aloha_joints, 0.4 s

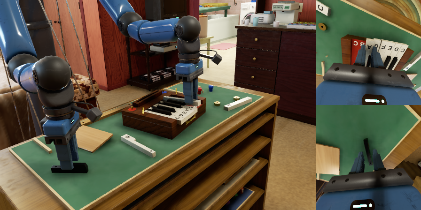R joints 19 24 82 0 -106 131, 551 -378 46, 0 0 -100, 50 -86 0, 28. L joints -18 46 52 -1 -96 -162, 668 32 91, 5 0 -100, 1 -100 0, 20. Torso joints 628. Base. Camera 1075 -720 423, -54 75 -38, 82 57 -5
[-0.307, 0.805, 0.906, -0.015, -1.667, -2.826, 0.21, 0.332, 0.427, 1.424, -0.002, -1.855, 2.280, 0.29, 0.628, 0.000, 0.000, 0.000]

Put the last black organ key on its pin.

[-0.309, 0.806, 0.875, -0.015, -1.638, -2.824, 0.00, 0.332, 0.425, 1.405, -0.002, -1.833, 2.278, 0.00, 0.628, 0.000, 0.000, 0.000]
